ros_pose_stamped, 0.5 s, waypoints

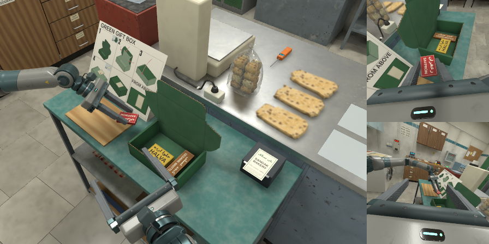R 452 -150 345, 27 95 -13, 96 -25 14, 128. L 708 161 113, 38 -66 -65, -87 -49 0, 50. Base. Camera 254 -506 933, 52 43 -74, 65 -76 0
right_pose: {position: {x: 0.4521, y: -0.1500, z: 0.3453}, orientation: {x: -0.566, y: -0.494, z: -0.553, w: 0.360}}
right_gripper: {position: 0.1280}
left_pose: {position: {x: 0.7079, y: 0.1609, z: 0.1135}, orientation: {x: 0.784, y: -0.457, z: 0.364, w: 0.211}}
left_gripper: {position: 0.0501}
base: {forward: 0.0000, left: 0.0000, turn_left: 0.000}

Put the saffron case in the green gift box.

right_pose: {position: {x: 0.4522, y: -0.1512, z: 0.3450}, orientation: {x: -0.566, y: -0.494, z: -0.553, w: 0.360}}
left_pose: {position: {x: 0.7006, y: -0.0186, z: 0.1130}, orientation: {x: 0.638, y: -0.643, z: 0.297, w: 0.300}}
left_gripper: {position: 0.0440}
base: {forward: -0.0001, left: 0.0000, turn_left: 0.000}
